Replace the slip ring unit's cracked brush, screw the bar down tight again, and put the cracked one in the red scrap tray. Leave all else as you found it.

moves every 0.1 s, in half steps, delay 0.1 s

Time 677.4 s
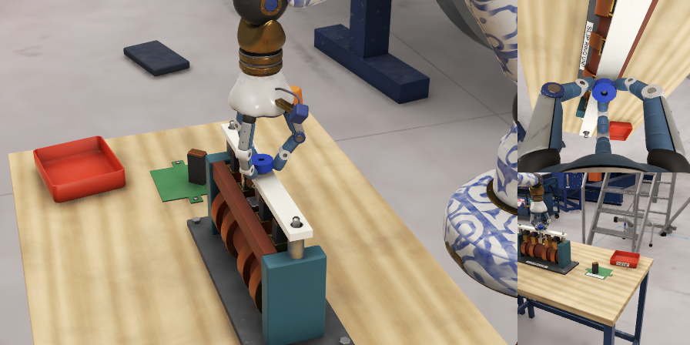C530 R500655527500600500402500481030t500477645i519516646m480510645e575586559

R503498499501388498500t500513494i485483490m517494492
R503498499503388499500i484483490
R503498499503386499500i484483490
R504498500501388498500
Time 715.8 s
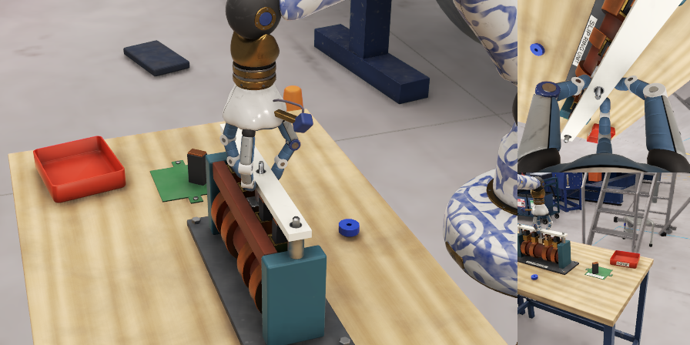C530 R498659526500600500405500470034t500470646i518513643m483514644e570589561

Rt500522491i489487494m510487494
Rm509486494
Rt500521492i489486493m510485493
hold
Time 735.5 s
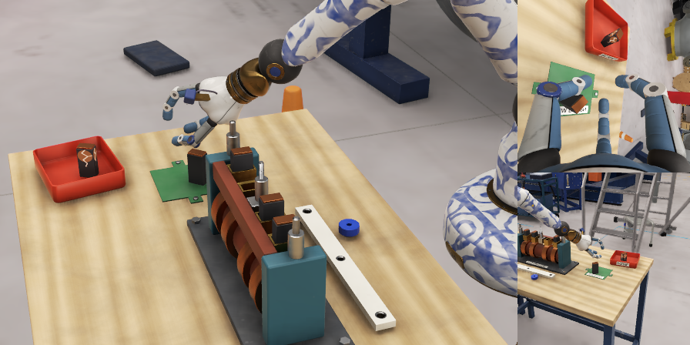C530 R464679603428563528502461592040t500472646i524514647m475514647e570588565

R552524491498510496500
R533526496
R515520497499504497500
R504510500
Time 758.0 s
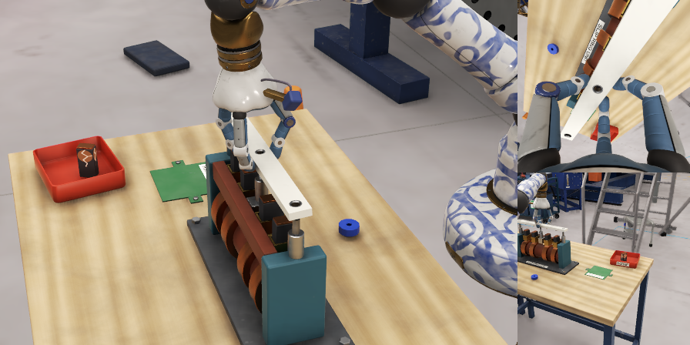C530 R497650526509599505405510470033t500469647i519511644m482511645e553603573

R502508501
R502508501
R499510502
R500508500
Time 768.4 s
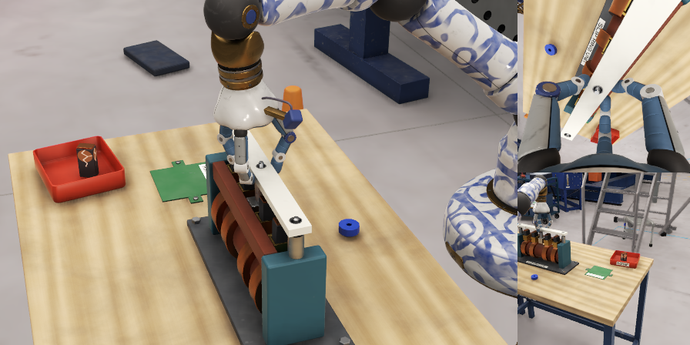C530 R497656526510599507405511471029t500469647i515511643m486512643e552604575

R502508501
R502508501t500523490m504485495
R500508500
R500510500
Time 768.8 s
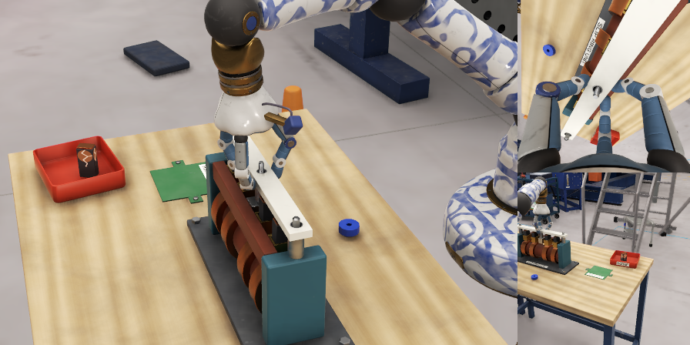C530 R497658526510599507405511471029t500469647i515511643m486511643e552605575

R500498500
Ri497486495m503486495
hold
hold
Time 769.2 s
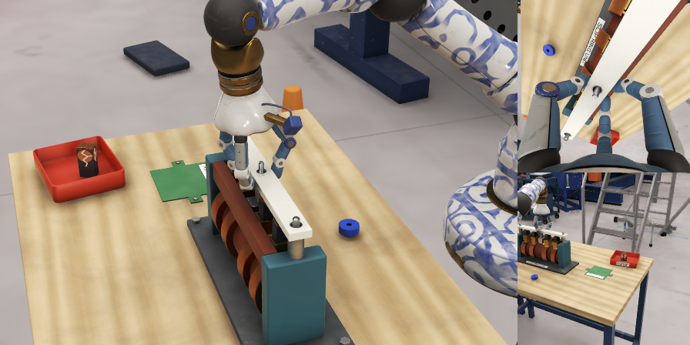C530 R497658526510599507405511471029t500469647i515511643m485511643e552605575

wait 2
Rt500523491i496488496m503488496
R500500500t500511496i498495498m502495498
Rt500499500i500499500m500499500
R500498500i501500500m499500500
Rt500499500i502500500m498500500
Rt500499500i502501500m498501500
Rt500498499i504501500m497501500
Rt500492499i515507502m485507502
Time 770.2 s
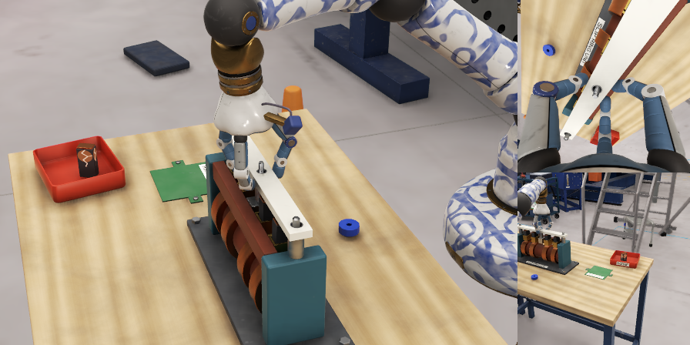C530 R497658526510599507405511471034t500465647i516512642m484513643e551605575

Ri518508503m481507503
Rt500497500i513506503m486505503
Rt500501500
hold
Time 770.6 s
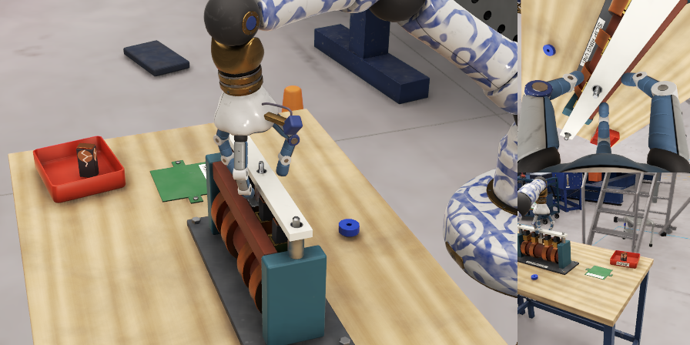C530 R497658526510599507405511471062t500459646i533520646m467519646e552605575

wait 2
R500498500
R500490500
R502478501
R502466501500498500500t500505500i497498500m504498500
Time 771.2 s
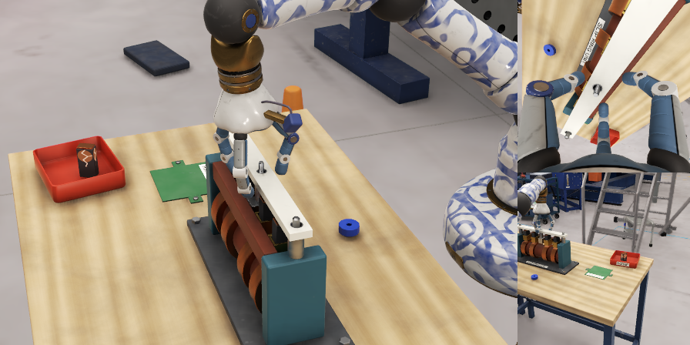C530 R497656526510599507405511471062t500460646i533520646m466519646e552605575

R502454501500496500500
R506452506500486500500t500505500i497498500
R517458514500476500500i497497499m504498499
R527470525497468501500t500509498i488493497m512493497
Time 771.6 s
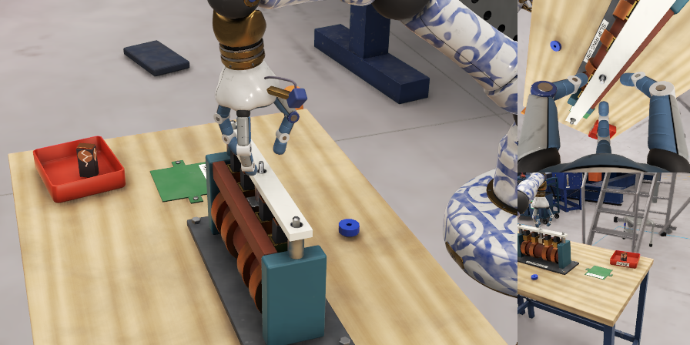C530 R498648527509599507407511464053t500466646i530518646m470517646e553603573

R538484534496464500500t500502500i498499500m503498500
R543498537497464498500t500498500i502501501m497502501
R545508538498462499500t500495501i505503502
R543514537498462499500
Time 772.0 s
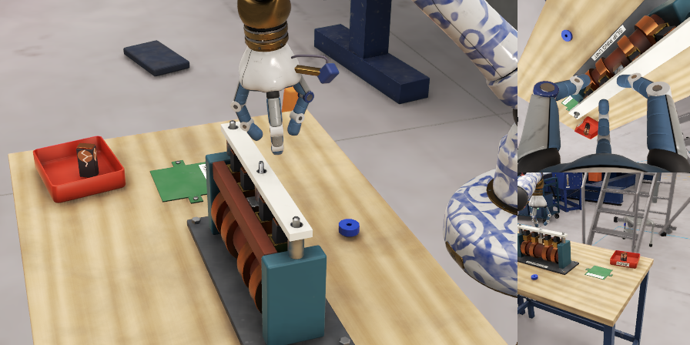C530 R506645534507600507420510441047t500468646i527516646m473516646e559597583

R542518538497464498500
R541524537496464500500
R540528535496462500500
R538530534497462498500
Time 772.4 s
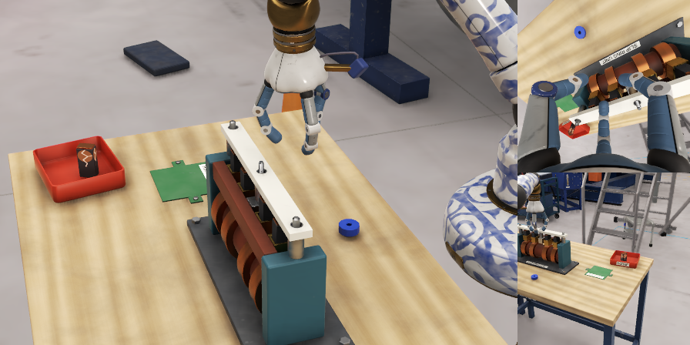C530 R515650541504600507439508421051t500466646i529517646m471517646e567592595

R537532533498464499500
R535534532498464499500
R536536530497462498500
R534538529497462498500
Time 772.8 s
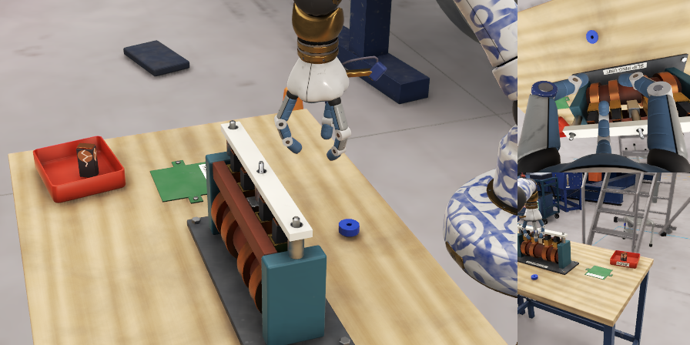C530 R523657548503600506462507408051t500466646i529517646m471517646e573591605

R532542528496462500500
R531544527497464501500
R529546526498464499500
R526546522498462499500
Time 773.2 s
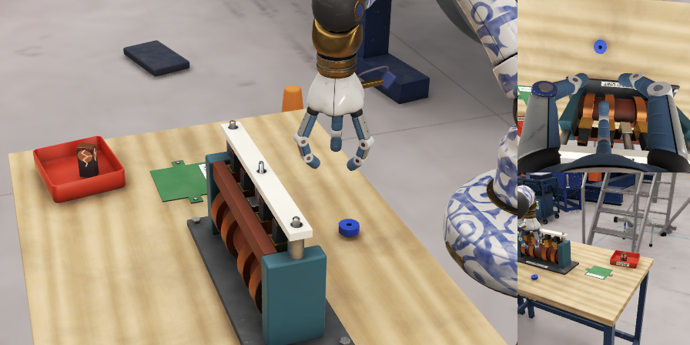C530 R530666554501600504489505401051t500466646i529517646m471517646e576594616

R525548521496462500500
R521552519496464500500
R519554515498464499500
R516554512498462499500
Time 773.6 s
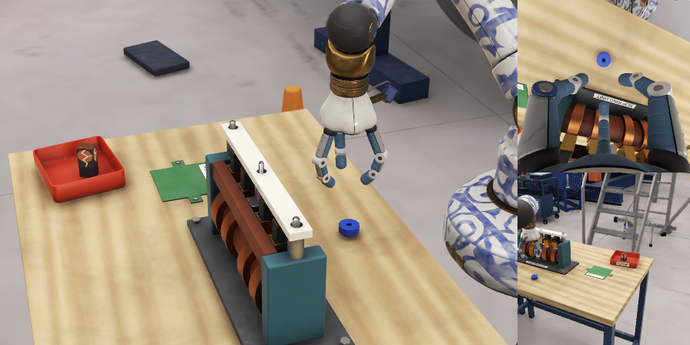C530 R534677558500600502517502401051t500466646i529517646m471517646e577600624

R512554511497464501500
R508550509497468501500
R505542503497474501500
R502534501498480499500e486526513
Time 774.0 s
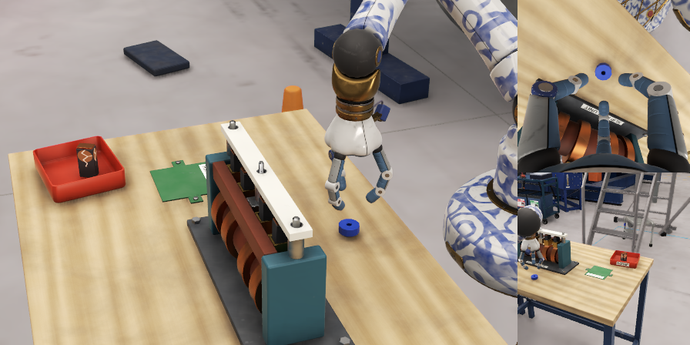C530 R537688560500600501541501409051t500466646i529517646m471517646e575606629

R502528501500486500500e486522508
R502518501
hold
hold
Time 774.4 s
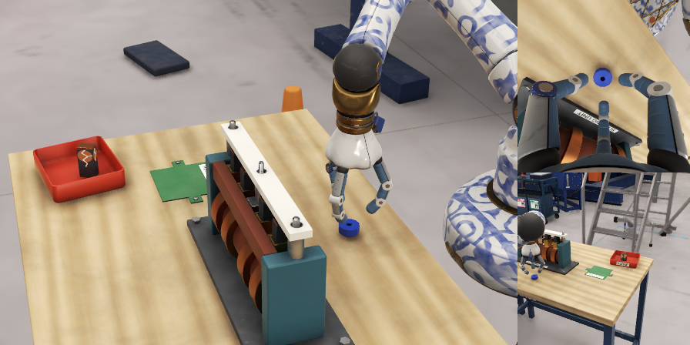C530 R537693561500600500548500412051t500466646i529517646m471517646e573611631

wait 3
R497500501
hold
hold
R500502500
R500514500
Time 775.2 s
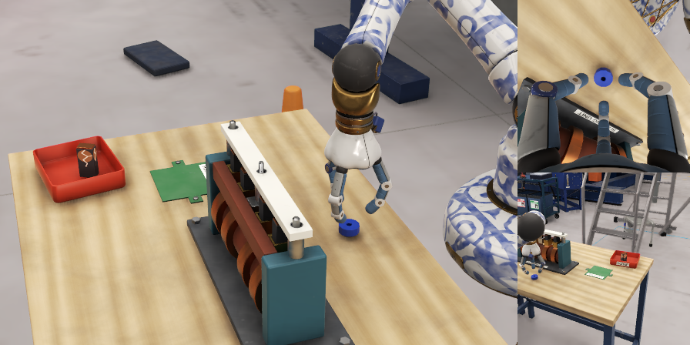C530 R537693561500600500548500412051t500466646i529517646m471517646e573611631

R499526502
R499532502
R500532500
R500530500
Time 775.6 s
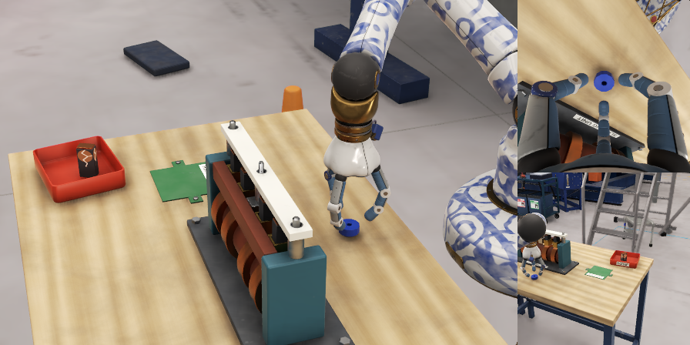C530 R537698561500600500548500412051t500466646i529517646m471517646e571612631

R500526500
R500516500
hold
hold
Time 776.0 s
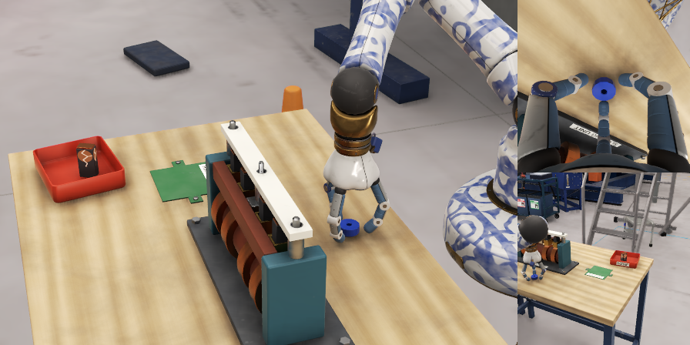C530 R536703561500600500548500412051t500466646i529517646m471517646e569614630

Rt500502500i498499500m502499500
Rt500508500i493496500m507496500
Rt500511500i490494500m510494500
R500500500i494496500m507496500
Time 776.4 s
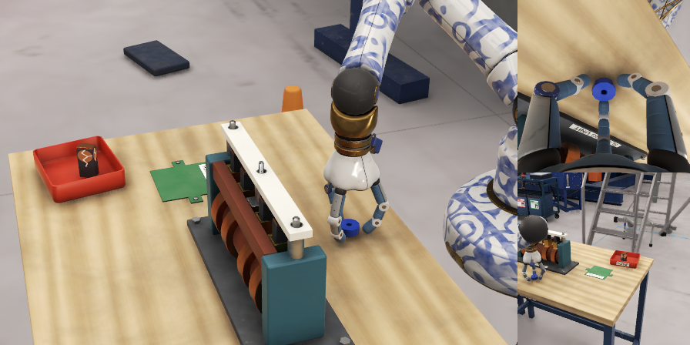C530 R537703561500600500548500412038t500473646i523514647m476514646e569614630

Rt500504499i494496498m506496498
Rt500509496i488493494m512493494
Rt500515493i481489490m519489490
Ri481489490
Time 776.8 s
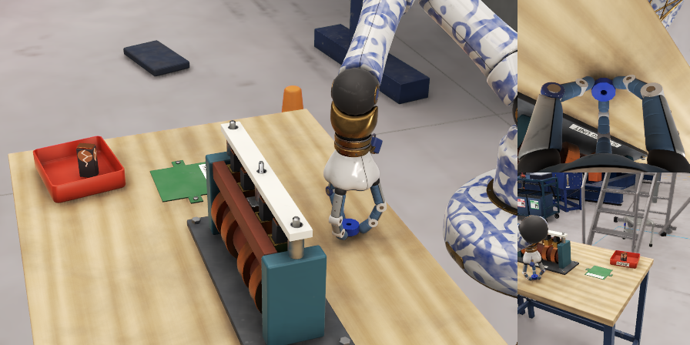C530 R537703561500600500548500412031t500476646i520511646m480512646e569614630

hold
Ri482490491m518489491
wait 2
R500486500
R500472500500498500500
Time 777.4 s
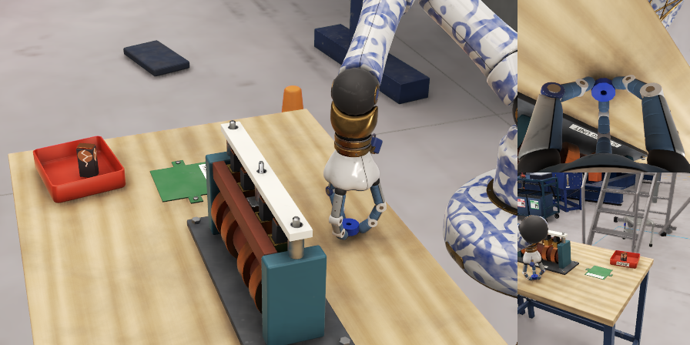C530 R537703561500600500548500412030t500477646i520511645m480512645e569614630

R500464500500494500500
R498462499500488500500
R497456498498480499500e508500507
R496450495498474499500e504502505
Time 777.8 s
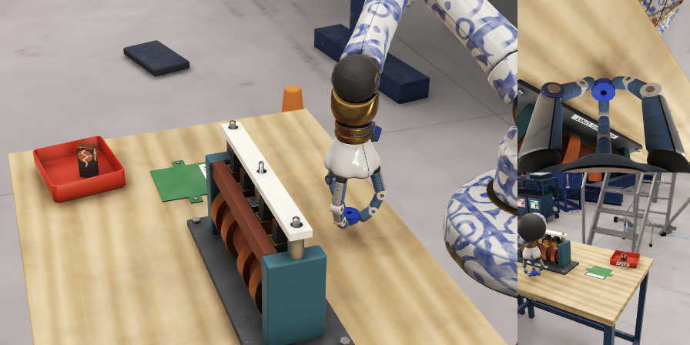C530 R536695561500600500554500416030t500477646i520511645m480512645e572611631

R491444492500468500500
R488440489500464500500
R483438486500464500500
R480440482500464500500e483502486
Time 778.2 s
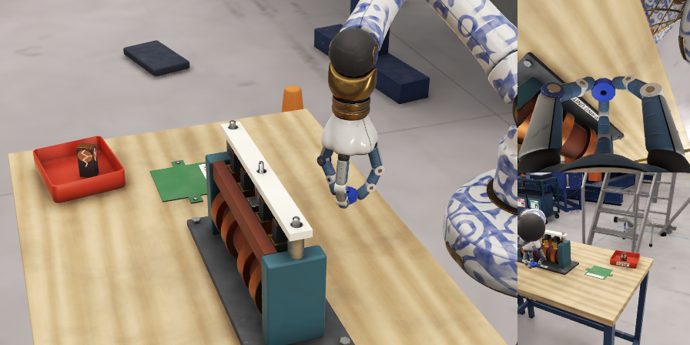C530 R535685559500600500570500428030t500477646i520511645m480512645e572611631

R478442478500464500500e476504482
R475444476500464500500
R473446475500462500500
R471448474500462500500
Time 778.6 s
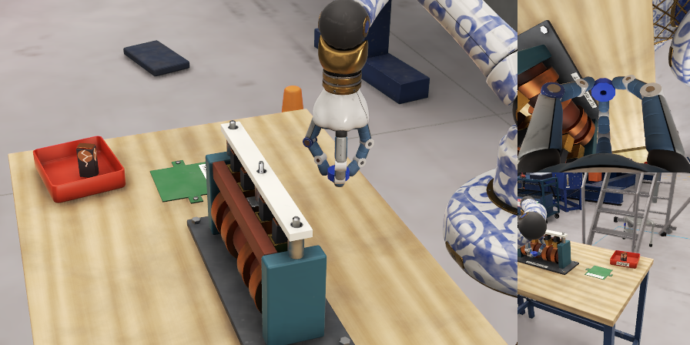C530 R530672555500600499586500449030t500477646i520511645m480512645e568611627

R469450473500464500500i482491491m517488491
R469450470502464501500
R466452467502464501500
R464456466500462500500
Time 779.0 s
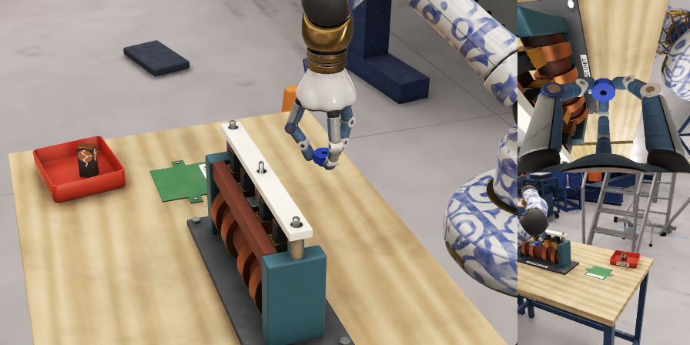C530 R524661549500600500597500474030t500477646i519511645m480511646e562610620

R463458467500462500500
R463458467500464500500e483486449
R463460465499464502500e490476446
R461462464499464502500e492476442
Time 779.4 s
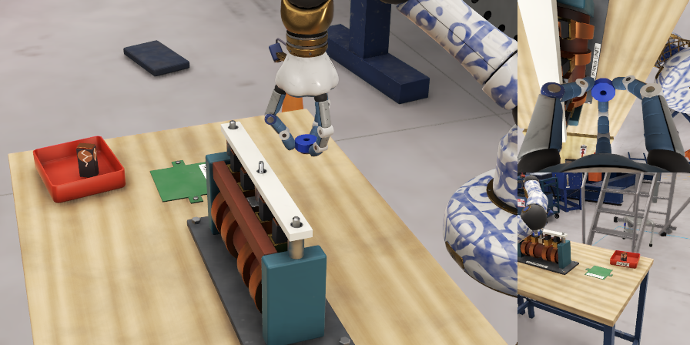C530 R516652542501600500600499502030t500477646i519512645m479511646e557609610

R459466463499464502500e489482438
R459468460499464502500e490484434
R459472460501464503500e484494435
R461480464501466503500e479506440
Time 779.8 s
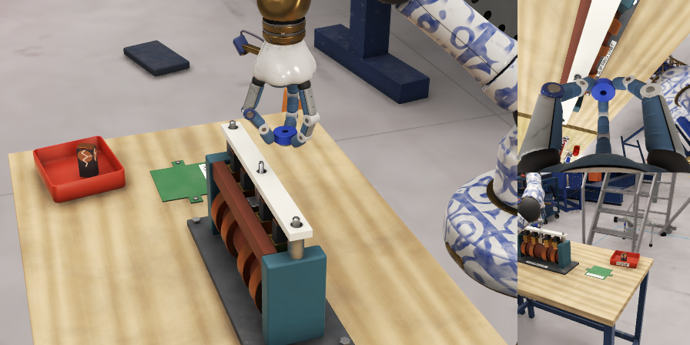C530 R508644534501600500596499528030t500476646i519512645m479511646e554605596

R467494469500472500500t500515494i483489491m518490491
R473506475500478500500
R484514484499486502500
R494520494499492502500
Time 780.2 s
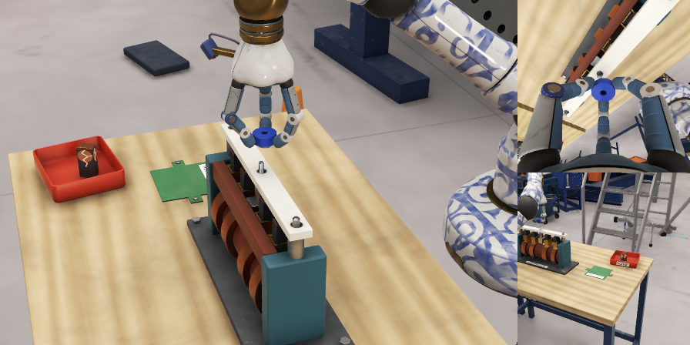C530 R500643527501600500587499549030t500477646i520511645m480512646e549608584

hold
R501504503
R500500500
hold
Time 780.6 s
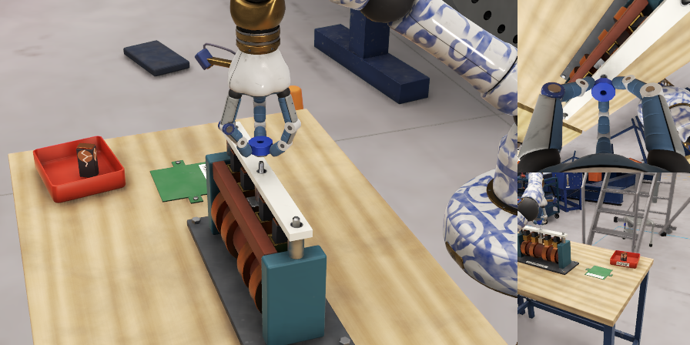C530 R500645527500600500586500551030t500477646i520511645m480512646e549609585

R500500500
R500504500
R500510500
R500512500
R500512500
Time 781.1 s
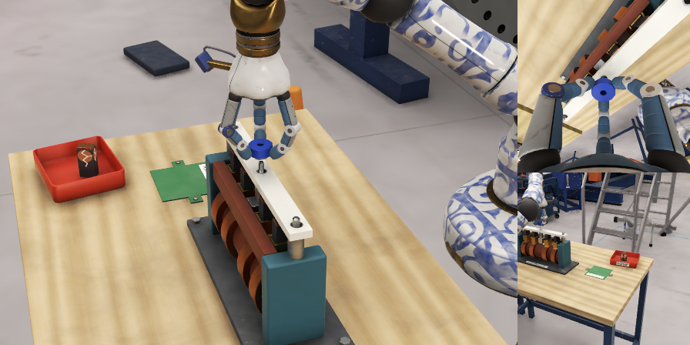C530 R500647526500600500586500551030t500477646i520511645m480512646e549609586

R500510500
R500510500
R502508501
R502508501
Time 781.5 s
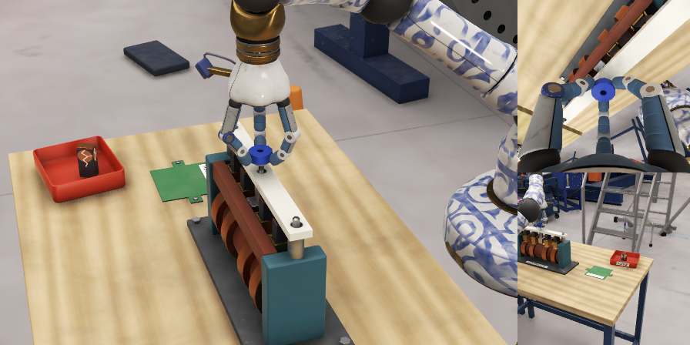C530 R500649526500600500586500551030t500477646i520511645m480512646e549610587

R500508500
R500510500
R500510500
R500510500
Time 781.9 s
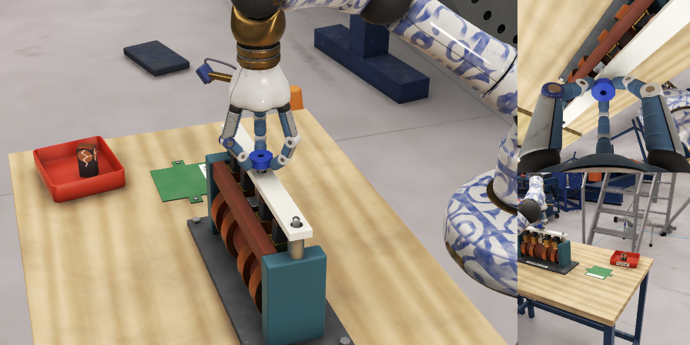C530 R500651526500600500586500551030t500477646i520511645m480512646e548611588

R500510500
R500500500
hold
Rt500515493i483491492m517488491
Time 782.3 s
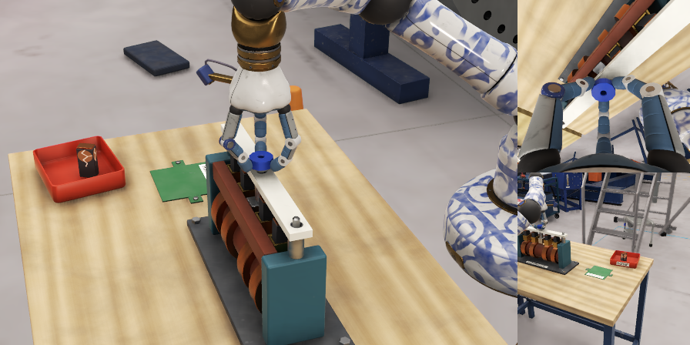C530 R500651526500600499586500551030t500477646i520511645m480512646e548611588

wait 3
R500500500500496500500
R500500500500476500500
R500502500500456500500t500511496i487493494m513491494
R500502500501450498500t500504498i496497498m505497498
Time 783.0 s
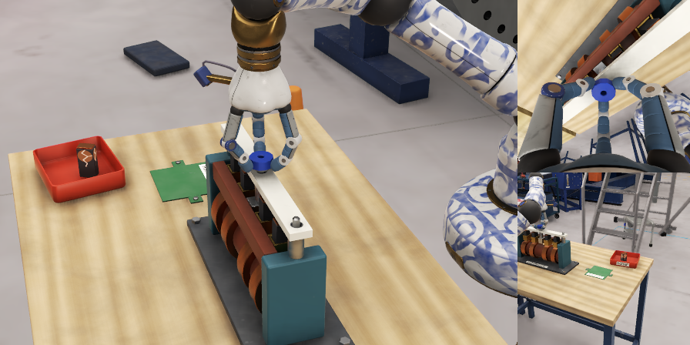C530 R500651526500600500580500560030t500477646i519512646m479511646e548611588

R500502500501456498500t500499500i501498500m501502500e480532498
R504504498500460500500t500499500i503498500m501503500e452588495
Rt500499500i503498500m500504500e455590495
R500502500498492499500t500498500i503498500m499503500
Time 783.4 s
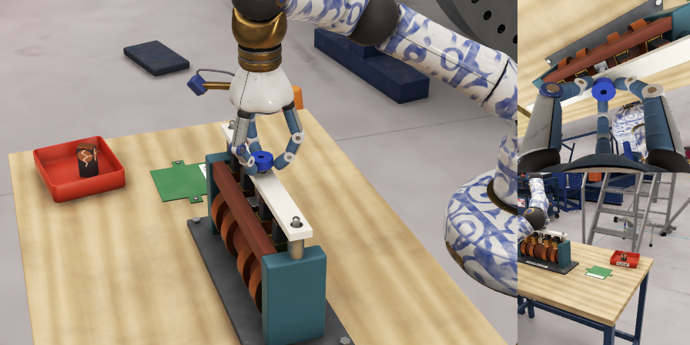C530 R500652526500600499557500582035t500475646i521514646m478512646e541624587

R500500500500498500500t500496500i504500500m497503500
Rt500497500
R500500500i503501500
Rt500499500i502501500m498501500
